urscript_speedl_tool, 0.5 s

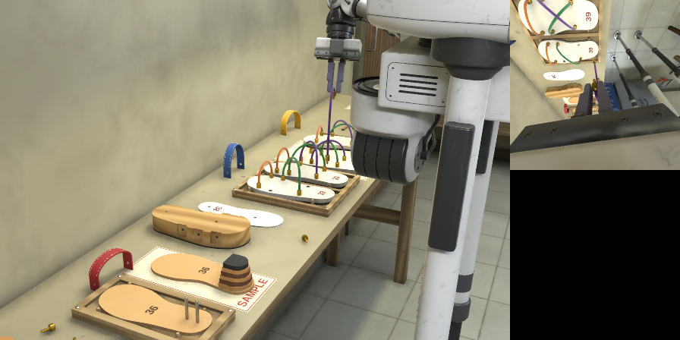R 200 364 1473, -10 93 -36, 96 0 -27, 11. Base. Camera 659, 0 37 93, 100 0 0

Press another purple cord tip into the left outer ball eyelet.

speedl(in_tool([0.019, 0.001, 0.047, 0.00, 0.00, 0.00]), a=5)
rq_move(255)
set_base([0.000, 0.000, 0.000])
